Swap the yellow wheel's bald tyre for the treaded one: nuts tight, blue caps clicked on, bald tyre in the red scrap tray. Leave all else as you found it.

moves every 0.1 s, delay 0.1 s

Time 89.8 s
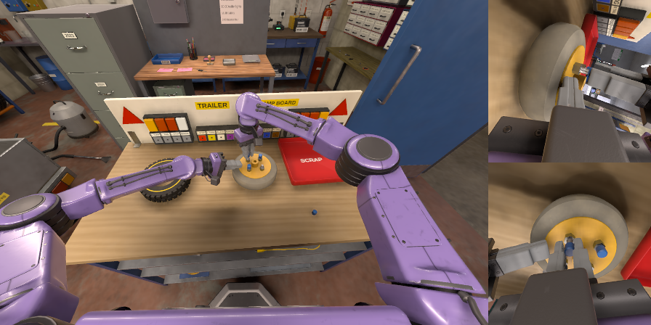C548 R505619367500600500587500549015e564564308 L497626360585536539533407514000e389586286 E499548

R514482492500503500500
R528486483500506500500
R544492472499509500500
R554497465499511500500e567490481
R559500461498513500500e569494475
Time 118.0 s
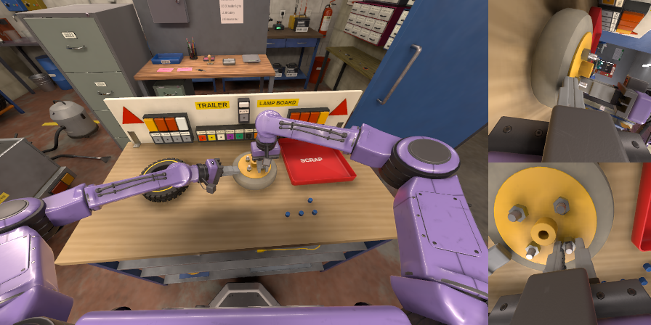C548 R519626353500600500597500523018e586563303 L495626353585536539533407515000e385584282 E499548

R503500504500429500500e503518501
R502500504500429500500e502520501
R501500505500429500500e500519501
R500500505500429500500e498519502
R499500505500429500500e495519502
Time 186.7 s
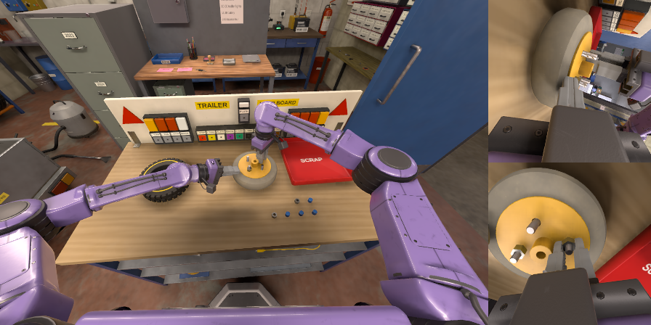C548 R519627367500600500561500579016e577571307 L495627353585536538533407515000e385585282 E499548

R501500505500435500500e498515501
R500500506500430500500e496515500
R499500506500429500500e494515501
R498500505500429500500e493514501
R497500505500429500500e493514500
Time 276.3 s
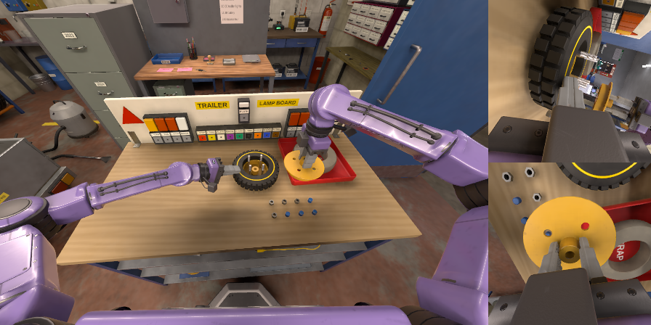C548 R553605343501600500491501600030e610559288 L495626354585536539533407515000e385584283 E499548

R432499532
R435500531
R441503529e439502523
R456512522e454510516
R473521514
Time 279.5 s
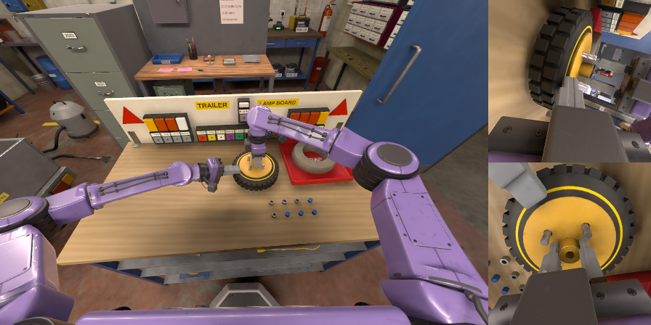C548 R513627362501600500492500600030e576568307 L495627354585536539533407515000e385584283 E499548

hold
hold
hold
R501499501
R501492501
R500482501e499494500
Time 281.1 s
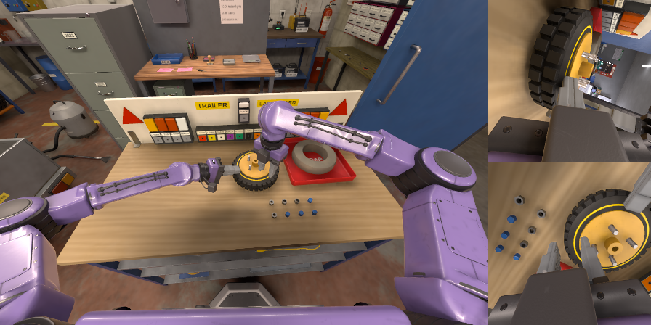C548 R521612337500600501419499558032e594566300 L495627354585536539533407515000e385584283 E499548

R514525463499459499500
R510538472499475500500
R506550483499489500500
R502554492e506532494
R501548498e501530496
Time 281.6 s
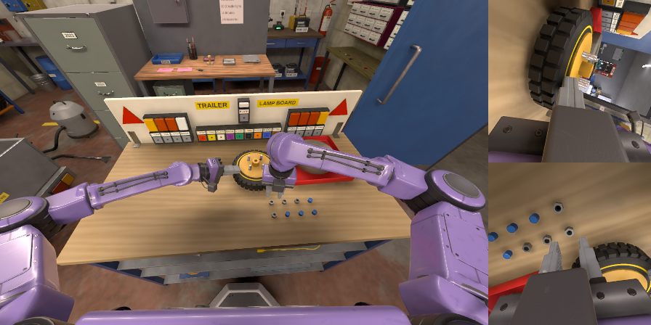C548 R526627323500600501401500513028e605577295 L495627354585536539533407515000e385585283 E499548

R500536500
R500524501
R499518501
R500511501
hold
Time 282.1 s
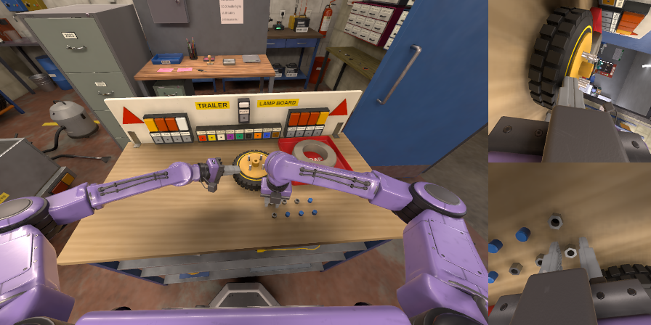C548 R526641323500600500401500513028e605587293 L495627354585536539533407515000e385585283 E499548

hold
R500500501
hold
R500500501500500500472
hold
hold
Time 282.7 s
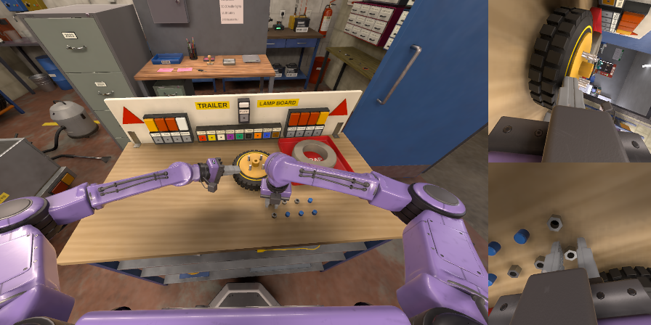C548 R527642323500600500401500513016e605587293 L495627354585536539533407515000e386585283 E499548

hold
R500498501
R500488501
R500473501
R499454502e500474504
R498441505499498500500e496470506
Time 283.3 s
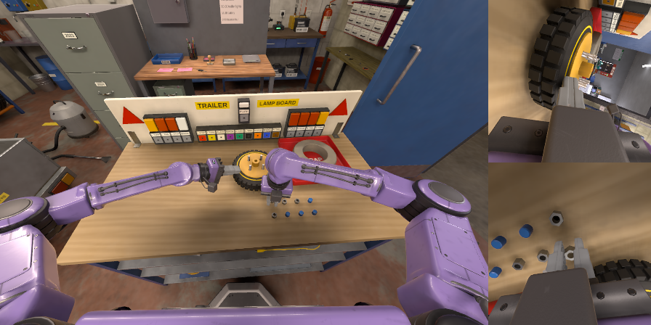C548 R527636323500600501401500514016e605585293 L495627354585536539533407515000e386585283 E499548

R493443513499490500500
R488454522499480500500
R482470532500463500500
R478482540500450500500e464507520
R474492546501441500500e456519521
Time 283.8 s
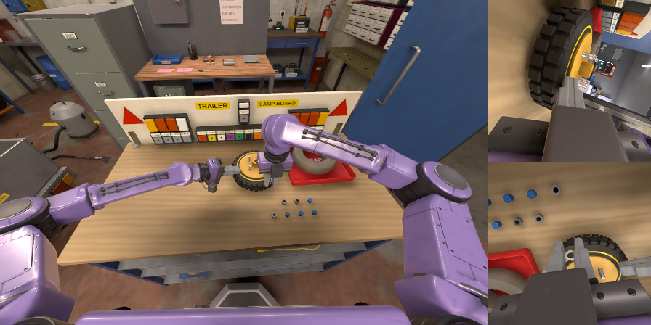C548 R523615329500600500401500490016e599574298 L495627354585536539533407515000e386585283 E499548

R472499549501439500500e451526519
R472503548501440501500e450526515
R476507543501446500500e454519511
R484514530501464500500e471513505
R492519517501483500500
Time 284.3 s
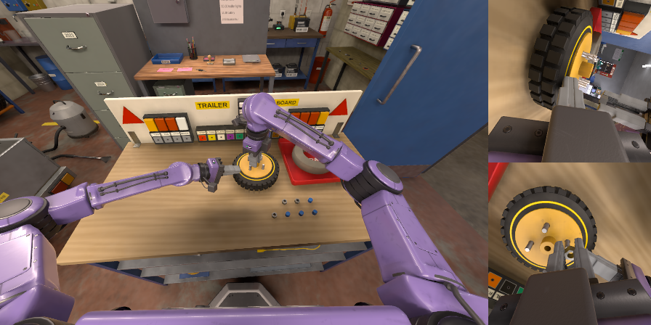C548 R511613350500600499448499415016e578582306 L496626354585536539533407515000e386584283 E499548

R497520507
R499516503
R500512502
R500510501
R501507501
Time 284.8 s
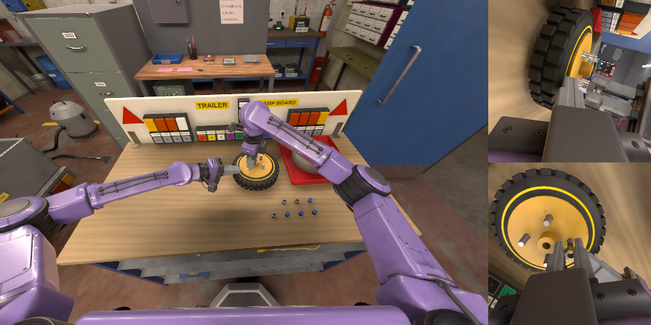C548 R508620354500600500461500408016e574587307 L495627354585536539533407515000e385584283 E499548

hold
hold
R501501501
R501498501
R501499501
R501501501
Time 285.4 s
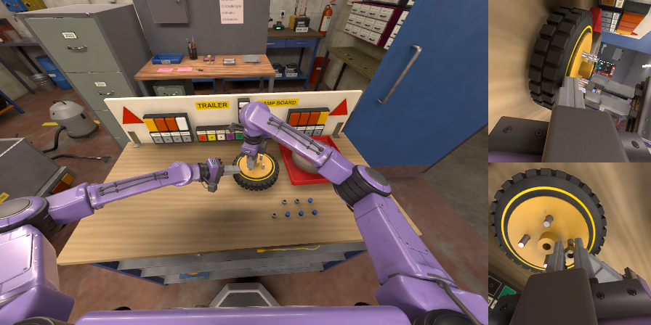C548 R508621354500600500461500408016e574587306 L495627354585536539533407515000e386584283 E499548

R501505501
R500506501
R500504501
hold
hold
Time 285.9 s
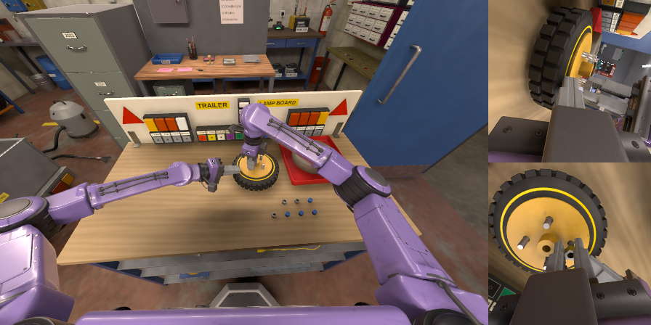C548 R509622354500600500461500408016e574587306 L495627354585536539533407515000e385584283 E499548

R500505501
R500509501
R499512501
R499511501e498510498
R499508501
R500505501500504500500
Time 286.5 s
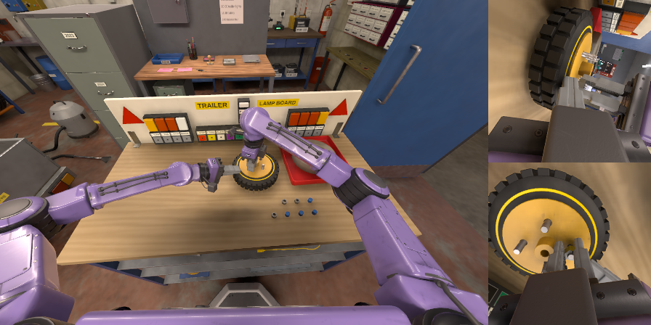C548 R508625354500600500461500408016e574589306 L495627354585536539533407515000e385585283 E499548

R499502501500524500500
R498502500500546500500e504488502
R497502499500562500500
R496502500500568500500e503485502
R496502500500569500500e502484502
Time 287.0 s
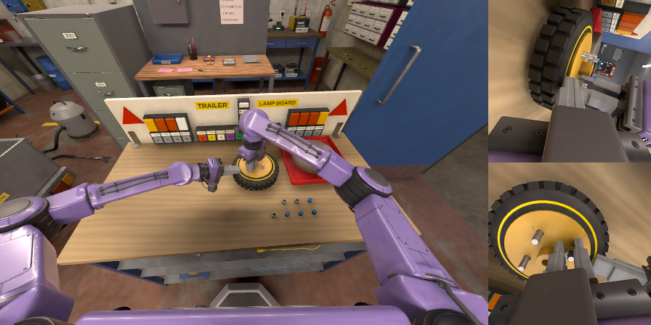C548 R508626353500600500424500435016e575587307 L495627354585536539533407515000e385585283 E499548

R496502501500569500500e500485502
R496502502500569500500e499483502
R496501503500569500500e498480502
R496501504500568500500e499480501
R497501505500568500500e497482501
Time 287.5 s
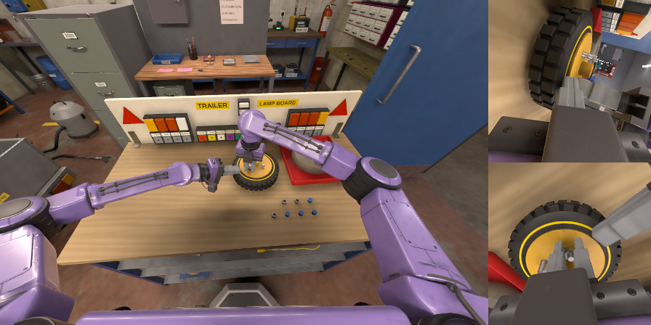C548 R506626353500600500404500527016e576579307 L495627354585536539533407515000e386585283 E499548

R498501505500568500500e496484501
R498501506500569500500e496481500
R499501506500569500500e496482500
R500501506500568500500e497482499
R501501506500568500500e497483499
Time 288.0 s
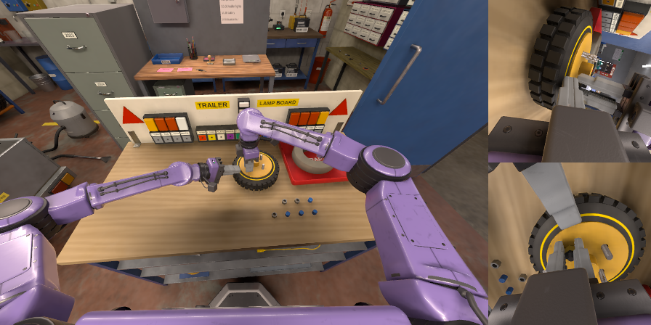C548 R505626354500600500478500598016e574570307 L495626354585536539533407515000e385584283 E499548

R502501505500564500500e497483499
R501500504500544500500e498489499
R501500503500517500510
R499500501500481500506
R499500499500452500500e502511501
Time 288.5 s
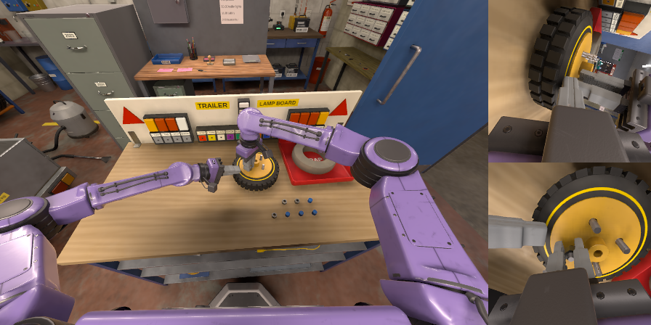C548 R505626356500600500564500577026e573565307 L495627354585536539533407515000e386585283 E499548

R499501498500435500500e504518501
R500501497500430500500
R500501496500429500500e503518501
R501501496500429500500e503520501
R502501497500429500500e505521499
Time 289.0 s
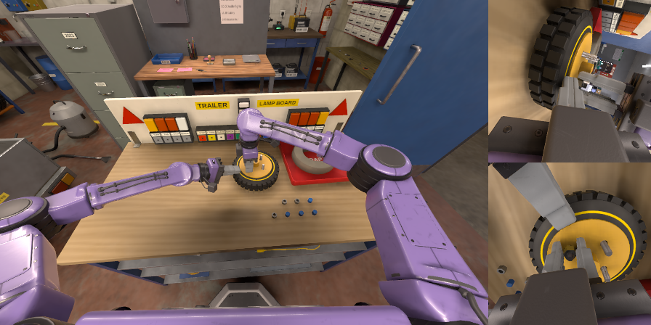C548 R505626354500600500478500598022e574571307 L495627354585536539533407515000e385585283 E499548

R504501498500429500500
R504500499500429500500e502520499
R504500499500429500500e501520499
R504501500500429500500e501520498
R505502501500429500500e500519498
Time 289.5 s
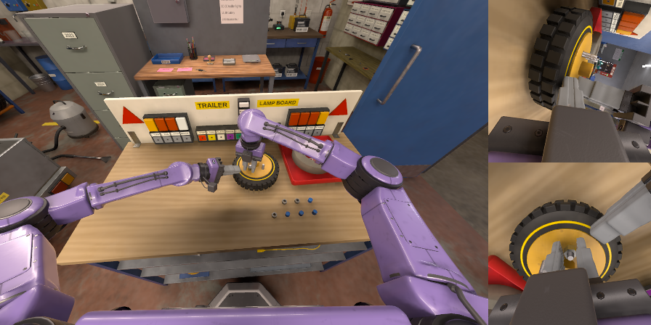C548 R506625353500600500405500533022e576580307 L495626354585536539533407515000e385584283 E499548

R504501503500430500500e498518498
R504501503500434500500e497517498
R502500503500454500500e496512499
R501501502500481500478
R499501500500519500500
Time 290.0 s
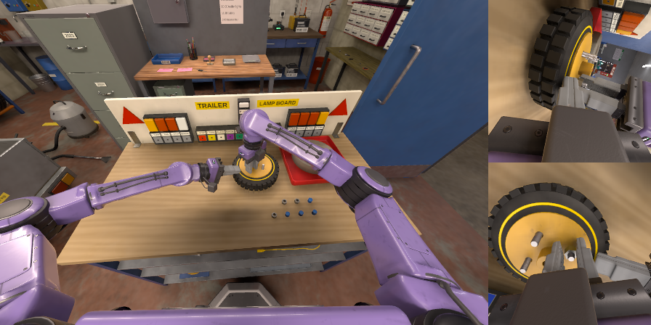C548 R508626353500600500431500428022e575588306 L495627354585536539533407515000e385585283 E499548

R498501499500548500500e503487502
R497501499500565500500
R496501500500570500500e501483502
R496501501500571500500e500481502
R495501502500571500500e497483502
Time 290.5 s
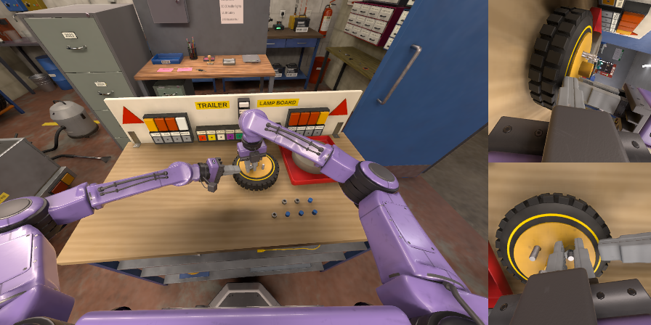C548 R507626353500600500401500485016e576582307 L495627354585536539533407515000e385585283 E499548

R496501503500571500500e497480502
R496501503500571500500e497482502
R496501504500571500500e497483500
R497501505500571501500e497481500
R498501505500571501500e497482500
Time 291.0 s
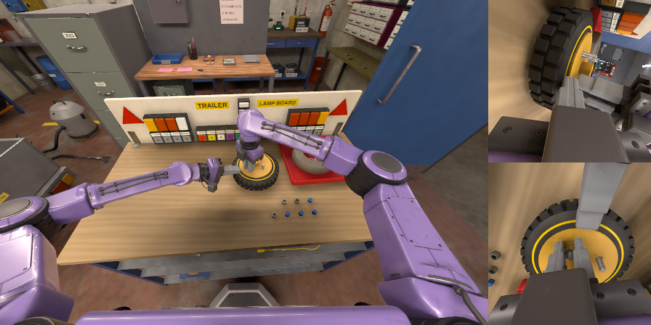C548 R506626354501600500444500583016e575574307 L495627354585536539533407515000e385585283 E499548

R499501506500571500500e496481499
R500501506500571500500e496482499
R501501506500566500500e496484499
R500501505500546500500
hold
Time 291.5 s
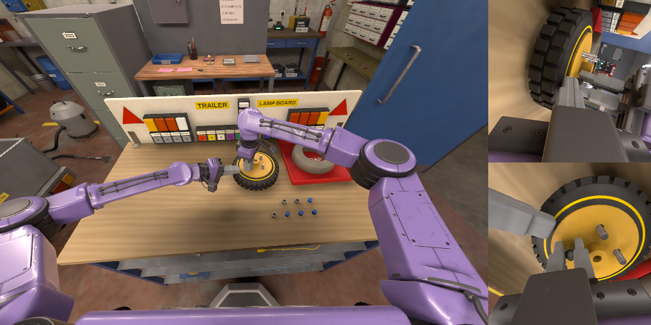C548 R505626355500600500550500587016e573566307 L495627354585536539533407515000e385585283 E499548

hold
hold
hold
R498501501500475500510
R498501499500450501506e504513501
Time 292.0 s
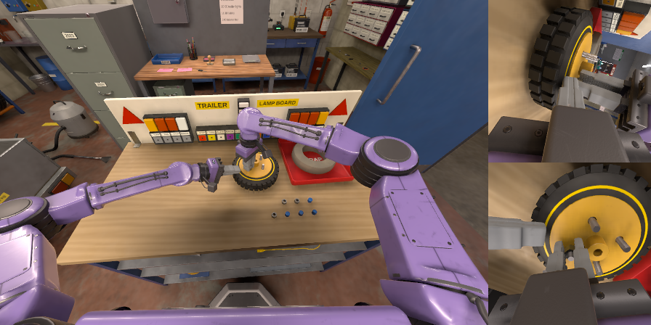C548 R505626356500600499566500575016e573564307 L495627354585536539533407515000e385585283 E499548

R498501498500432501500e505518501
R500501498501428500500e505520501
R501501497501429500500
R501500496500429500500e503519501
R502500497500429500500e503521500
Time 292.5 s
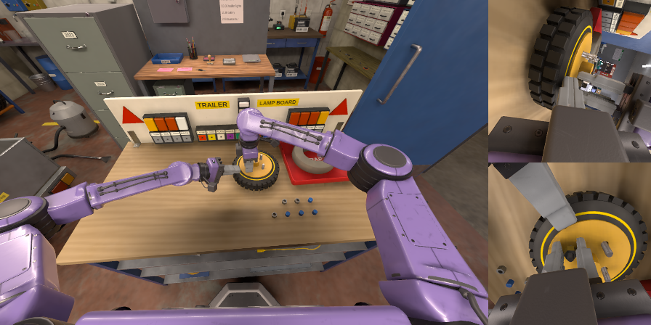C548 R505625354500600500478500597022e574571307 L495626354585536539533407515000e385584283 E499548

R503501498500429500500
R504501499500429500500e502521499
R505501500500429500500e501520499
R504501501500430500500e501519498
R504501501500430500500e500518498
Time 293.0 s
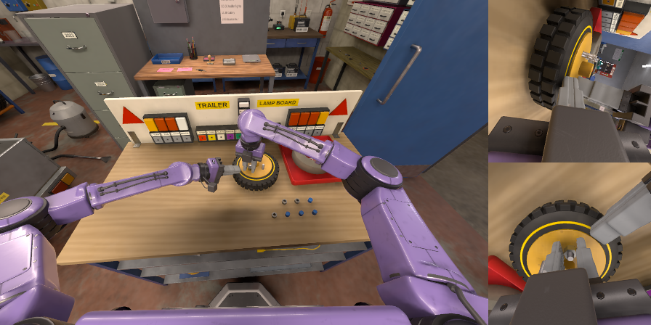C548 R506626353500600500402500522022e576580307 L495627354585536539533407515000e385584283 E499548

R504501502500429500500e498518498
R504501503500433500500e497518498
R503501502500454500500e497512499
R501501502500482500478
R499501500500519500500
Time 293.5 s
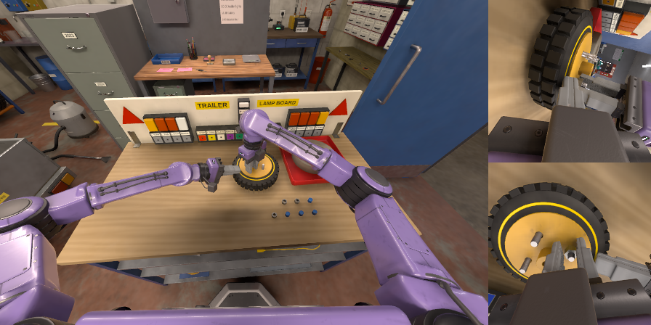C548 R508626353500600500431500428022e575588306 L495626354585536539533407515000e385584283 E499548

R497500500500548500500e502486502
R496500500500565500500e502484502
R496501500500570500500e501484502
R495501501500571500500e500481502
R495501502500571500500e498481502
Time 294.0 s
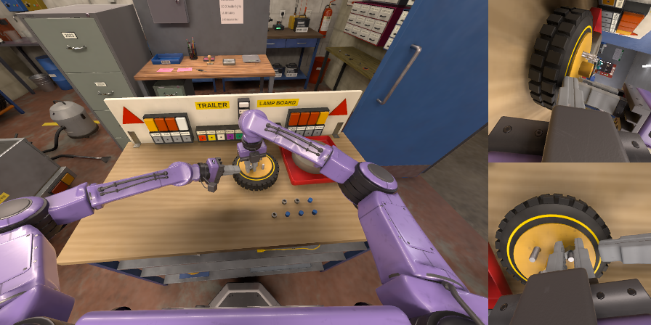C548 R507626353500600500403500474016e576583307 L495626354585536539533407515000e385585283 E499548

R496501503500571500500e497482502
R496501504500571500500e497481502
R497501505500571500500e496481501
R498500505500571500500e497481500
R499500506500571500500e496483500
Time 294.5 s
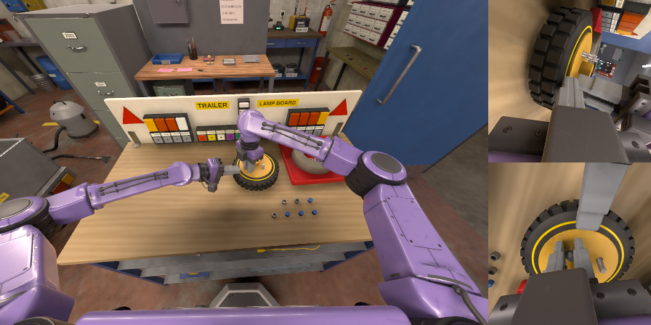C548 R505626353500600500435500576016e575574307 L495627354585536539533407515000e385585283 E499548

R499500506500571500500e495483500
R500501506500571500500e495480499
R501501506500567500500e495481499
R501500504500546500500e498489499
R500500503500518500510e500496499
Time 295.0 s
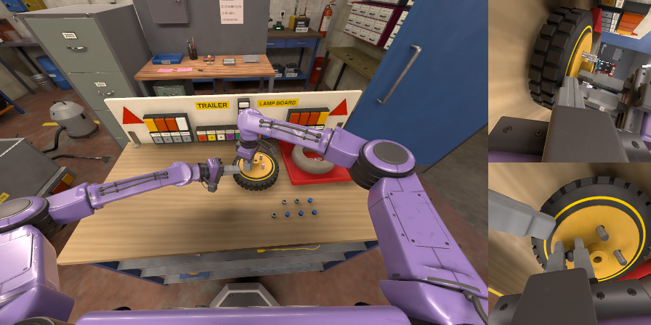C548 R505626356500600500550500587016e573566307 L495627354585536539533407515000e385585283 E499548

R499500501500481500506
R499501499500452500500e502511501
R499501497500434500500
R500501496500429500500e505520501
R501500497500429500500e504522501
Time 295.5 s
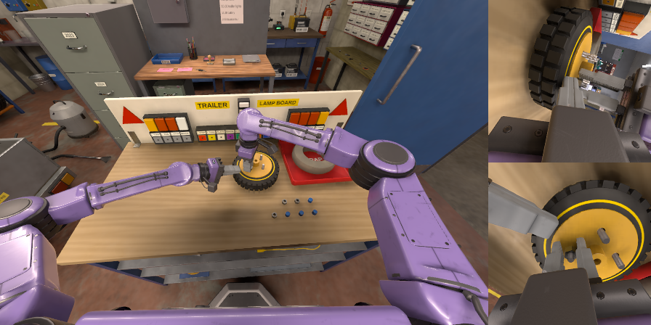C548 R505626355500600500522500597022e574568307 L495626354585536539533407515000e386584283 E499548

R501501496500429500500
R502501497500429500500e503518500
R503501498500429500500
R504501499500430500500e502521499
R505500500500430500500e503520498
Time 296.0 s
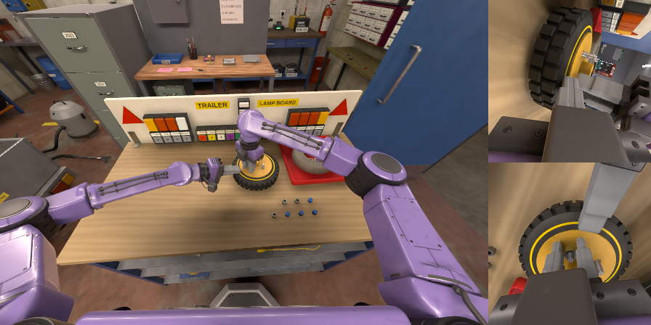C548 R506626353500600500421500562022e576576307 L495626354585536539533407515000e385584283 E499548

R505501500500429500500e501521498
R504501501500429500500e500518498
R504501502500429500500e498519498
R503501503500433500500e496518498
R502501502500454500500
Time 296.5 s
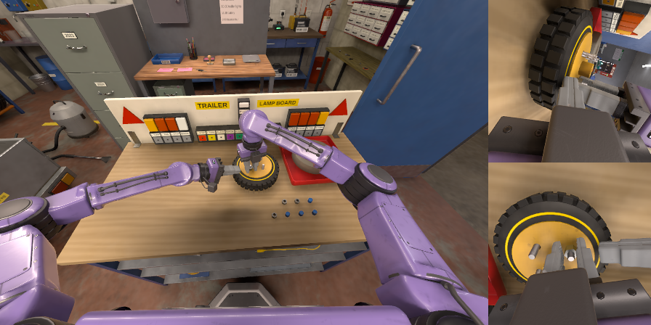C548 R508626353500600500410500456022e576585306 L495627354585536539533407515000e385585283 E499548

R501501502500482500478
R499501500500519500500
R498500499500548500500e503486502
R497500499500565500500e503484502
R496500500500570500500
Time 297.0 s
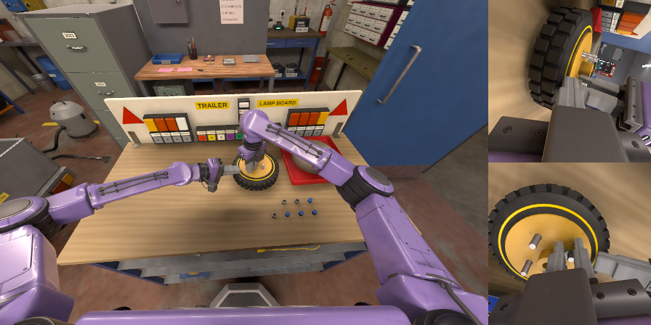C548 R508626353500600500417500444016e576586306 L495627354585536539533407515000e385585283 E499548

R496500501500571500500e498481503
R495500502500571500500e498480502
R496500503500571500500e496483502
R496500503500571500500e497482502
R497500504500571500500e496483501
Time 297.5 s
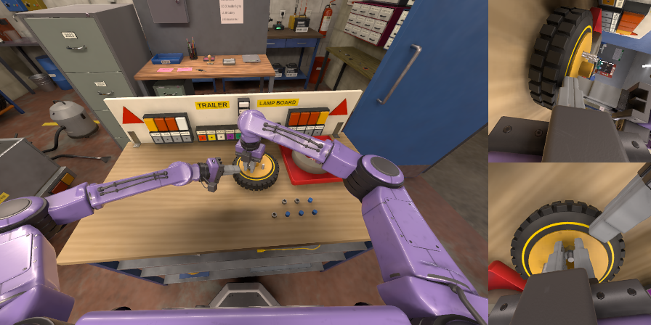C548 R506626353500600500414500550016e576578307 L495626354585536539533407515000e385584283 E499548

R497500505500571500500e496480500
R498500505500571500500e495480500
R499500506500571500500e496481499
R500500506500571500500e496483499
R501500506500566500500e496484499
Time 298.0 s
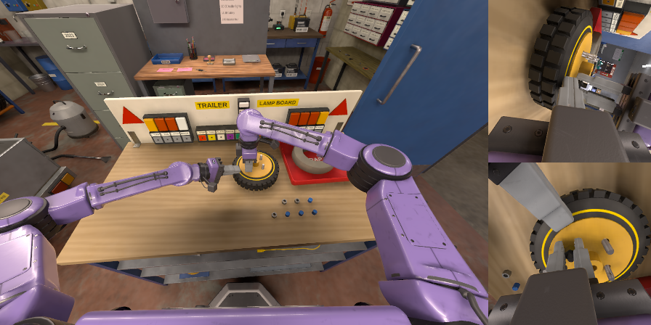C548 R505626355500600500508500600016e574569307 L495626354585536539533407515000e385584283 E499548

R501500504500546500500
R500500503
hold
hold
hold
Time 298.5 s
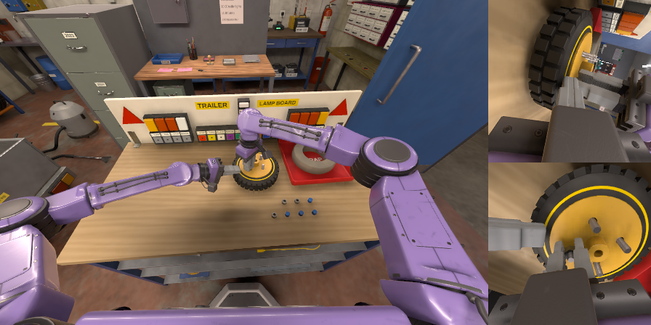C548 R506627356500600500565500576016e573565307 L495627354585536539533407515000e385585283 E499548

R499500501500475501510
R498500499500450501506e503512501
R499501498500432500500e504518501
R500501498500428500500e504521501
R501501497500428500500
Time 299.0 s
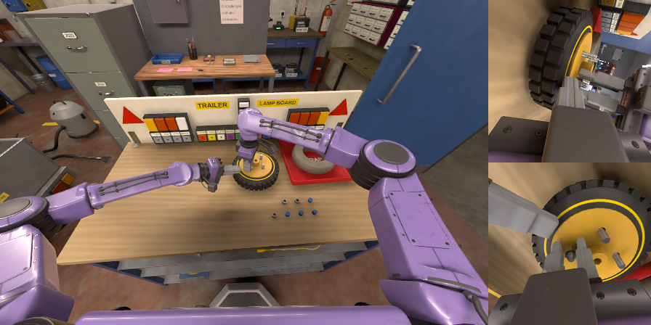C548 R505626355500600500523500597022e574568307 L495626354585536539533407515000e386584283 E499548

R501501496500429500500e505519500
R502501497500429500500e504520499
R503501498500430500500
R504501499500430500500e502520499
R504501499500429500500e503519498
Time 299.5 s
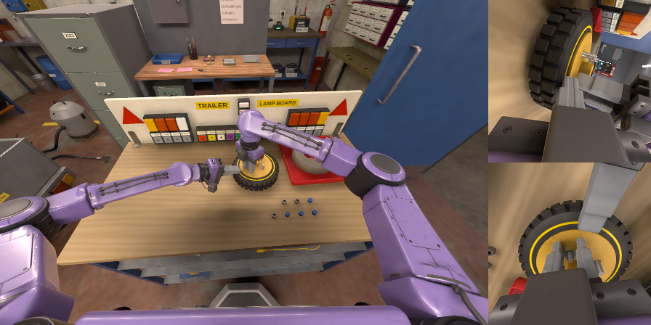C548 R506626353500600500429500570022e575577307 L495627354585536539533407515000e386585283 E499548

R505501500500429500500e502519498
R504501501500429500500e500518498
R504501502500430500500e498519498
R503501503500433500500e497520497
R503500503500454500500
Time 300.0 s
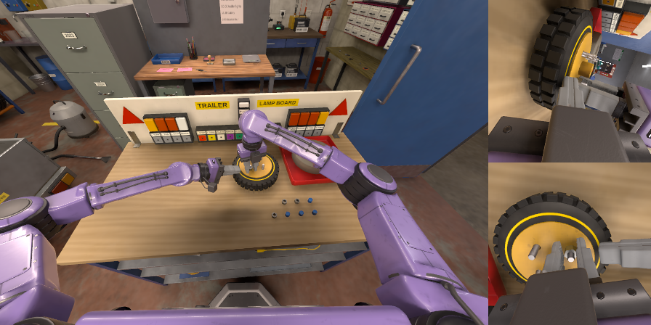C548 R508626353500600500410500456022e576585306 L495627354585536539533407515000e385584283 E499548

R501501502500482500478
R499501500500519500500
R497501499500548500500e502487502
R496501499500565500500
R496501500500570500500e502481502
